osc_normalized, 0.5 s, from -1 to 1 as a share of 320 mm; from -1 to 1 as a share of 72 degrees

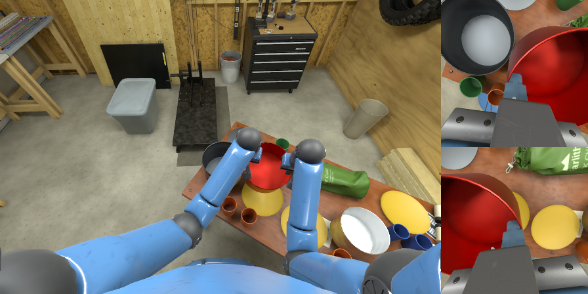R 466 -269 269, 26 -6 -96, -25 -97 -1, 0. L 509 -106 270, 26 -9 -96, -27 -96 2, 0. Base. Head 0 54. Camera 101 -1 928, 59 0 -81, 0 -100 0

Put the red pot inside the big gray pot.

[0.311, 0.365, 0.040, 0.004, 0.054, 0.138, 0.98, 0.218, 0.381, 0.041, 0.013, 0.057, 0.131, 1.00, 0.000, 0.000, 0.000, 0.000, 0.000]
